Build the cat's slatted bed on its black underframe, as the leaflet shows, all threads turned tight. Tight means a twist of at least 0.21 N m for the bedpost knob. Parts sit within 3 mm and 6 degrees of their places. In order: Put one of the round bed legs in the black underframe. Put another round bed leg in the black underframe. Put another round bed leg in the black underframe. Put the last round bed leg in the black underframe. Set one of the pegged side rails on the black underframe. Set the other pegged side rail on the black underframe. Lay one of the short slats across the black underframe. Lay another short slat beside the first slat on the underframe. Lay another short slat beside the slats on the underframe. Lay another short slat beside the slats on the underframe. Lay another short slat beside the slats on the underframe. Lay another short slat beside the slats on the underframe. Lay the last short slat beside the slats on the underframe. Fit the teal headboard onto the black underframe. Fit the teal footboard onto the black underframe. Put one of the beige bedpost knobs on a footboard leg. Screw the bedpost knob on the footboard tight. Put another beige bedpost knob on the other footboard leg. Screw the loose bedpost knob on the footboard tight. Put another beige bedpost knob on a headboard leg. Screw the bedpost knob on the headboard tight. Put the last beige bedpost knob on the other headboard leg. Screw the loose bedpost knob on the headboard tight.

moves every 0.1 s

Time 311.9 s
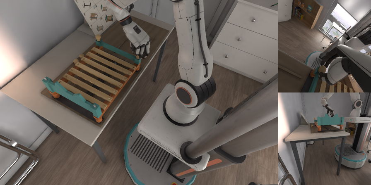C558 R513670425499600500588500452029t521538676i534588678m509588678r486557594l470555585e534546370

R500499500500492499500i500495500m500499499
Rt500507499i499497499m500497498r499500499l500500499
R500500501500502500500t501518496i498493497m499492496r499500496l500501497
R500500500500506500500t502527492i497488495m499487494l501500496
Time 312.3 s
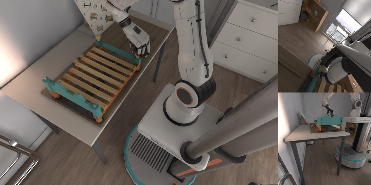C558 R513670426500600499591500458024t521541676i534586678m509587678r486557592l470556583e533546369

R500499500500513500500t503528491i498486495m499485494r500500496l501501496
R501499499500519500500t504528491i498485495m500484494r500500496l501501496
R501499499500524500500r500501496
R501499499500525501500m499483493r500501496l500501497
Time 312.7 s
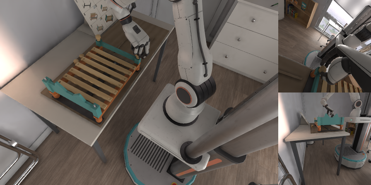C558 R513670426501600500578499437022t517542676i535583677m510587678r486557587l470557578e534548373

R500499499500525501500t509528491r500501496l500501497
R500499499500522501500
R500499499500518501500t512528491i496488496r500501496l500501497
R500499499500512501500
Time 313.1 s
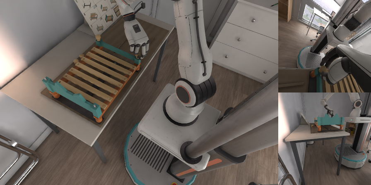C558 R513670426500600500554499416021t515543675i535583677m509587678r486558583l469558575e536550377

R500499499500506500500t513528491m499482492r500501497l500501497
Rt514528491r499502498
hold
hold
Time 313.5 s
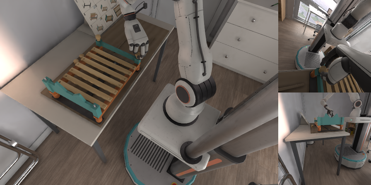C558 R513670426501600499550499413021t516543675i534583678m508587678r485560579l469559572e536550378

R500499499t507514497i498494498m500491497
Rt499500500i500499500m500499500r500499500
Rt499499500i500501500m500501500
R500499499t500499500i500501500m500501500
Rt500499499i500502499m500502499
Rt500498499i500502499m500502499
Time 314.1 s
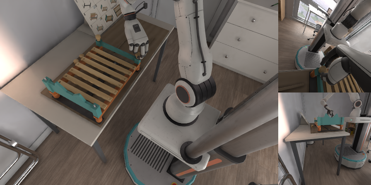C558 R513670425501600499549499413027t515540676i535586678m509590679r486559580l469559572e536550378

Rt503493500i500510500m500508499r501498503l501497503
Rt504495501i499512500m500506500r500498509l501497508
Rt505498501i499508500r500499507l501498505
Rt503502501i499501500r500500505l501499503
